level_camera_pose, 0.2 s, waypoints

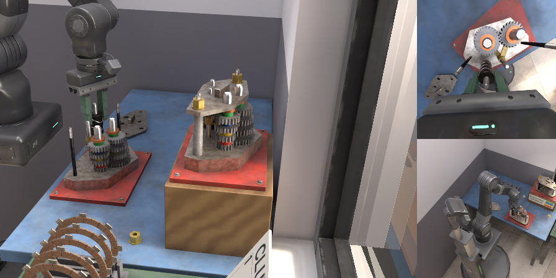R -257 439 1012, 0 100 0, -61 0 -79, 33. Base. Camera 566, 1 44 90, 100 -3 0
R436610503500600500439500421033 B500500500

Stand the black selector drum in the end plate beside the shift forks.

R436614503500600500439500421000
